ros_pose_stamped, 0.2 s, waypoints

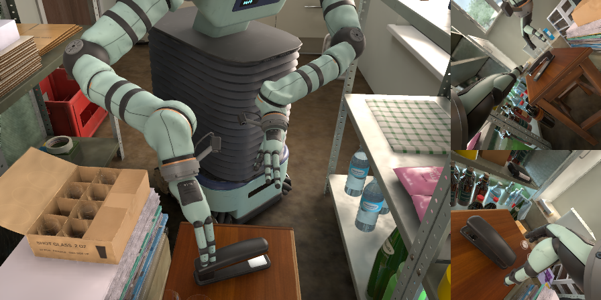R 550 -511 525, 2 4 -100, 92 -38 0, 81, tips 13 -8 104, 18 87 105, 3 87 106. L 480 -263 490, 27 -24 -93, -68 63 -37, 24, tips 46 -87 63, 23 -121 81, 4 -126 89. Camera 919 -778 1012, -63 55 -55, 66 76 0
right_pose: {position: {x: 0.5498, y: -0.5111, z: 0.5252}, orientation: {x: -0.831, y: -0.555, z: -0.021, w: 0.012}}
right_gripper: {position: 0.0806}
right_thumb: {thumb_x: 0.0127, thumb_y: -0.0076, thumb_z: 0.1037}
right_index: {index_x: 0.0176, index_y: 0.0867, index_z: 0.1049}
right_middle: {middle_x: 0.0033, middle_y: 0.0873, middle_z: 0.1056}
left_pose: {position: {x: 0.4799, y: -0.2631, z: 0.4899}, orientation: {x: -0.394, y: 0.900, z: -0.169, w: 0.078}}
left_gripper: {position: 0.0238}
left_thumb: {thumb_x: 0.0465, thumb_y: -0.0872, thumb_z: 0.0628}
left_index: {index_x: 0.0226, index_y: -0.1212, index_z: 0.0809}
left_middle: {middle_x: 0.0036, middle_y: -0.1261, middle_z: 0.0893}

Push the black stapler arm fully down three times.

right_pose: {position: {x: 0.5295, y: -0.5106, z: 0.5595}, orientation: {x: -0.832, y: -0.554, z: -0.020, w: 0.014}}
right_thumb: {thumb_x: 0.0128, thumb_y: -0.0110, thumb_z: 0.1037}
right_index: {index_x: 0.0176, index_y: 0.0884, index_z: 0.1049}
right_middle: {middle_x: 0.0033, middle_y: 0.0899, middle_z: 0.1057}
left_pose: {position: {x: 0.4792, y: -0.2636, z: 0.4904}, orientation: {x: -0.387, y: 0.903, z: -0.169, w: 0.076}}
left_gripper: {position: 0.0235}
left_index: {index_x: 0.0226, index_y: -0.1223, index_z: 0.0800}
left_middle: {middle_x: 0.0036, middle_y: -0.1280, middle_z: 0.0861}
